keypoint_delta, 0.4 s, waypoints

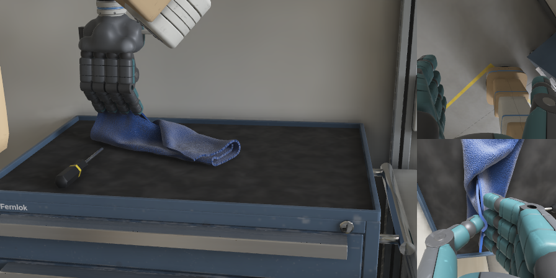R -195 315 1197, 0 100 0, -32 0 -95, 0, tips 0 -17 180, 43 5 184, 14 5 184, -14 5 184, -43 5 184. L -933 310 863, 0 100 0, 82 0 57, 156, tips 0 97 180, 43 -93 183, 14 -93 183, -14 -93 183, -43 -93 183. Camera 407, -1 32 95, 100 3 0

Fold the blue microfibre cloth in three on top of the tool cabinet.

R492512487501500502501500502t500530485i500487494m500487494r500487494l500487494 L500500500
